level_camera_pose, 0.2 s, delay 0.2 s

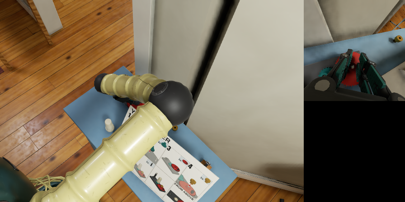R -28 1110 567, 58 80 11, 19 0 -98, 21. Camera 1167, 3 89 45, 100 -4 0
R493778392558580511519500402021

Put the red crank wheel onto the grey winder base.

R493778391558580511519500402010
